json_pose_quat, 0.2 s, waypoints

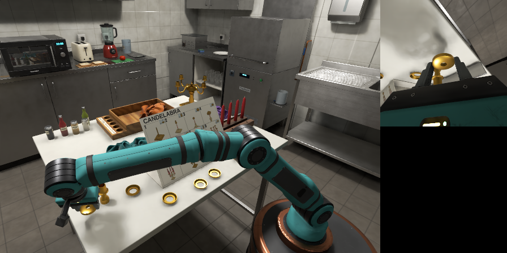R 676 742 60, 29 -28 -92, 69 72 0, 51. Base. Camera 83 970 663, 52 -71 -47, -80 -60 2
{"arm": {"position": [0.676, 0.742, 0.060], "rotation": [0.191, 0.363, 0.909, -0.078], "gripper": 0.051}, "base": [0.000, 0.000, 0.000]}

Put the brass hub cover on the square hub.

{"arm": {"position": [0.676, 0.742, 0.063], "gripper": 0.041}}
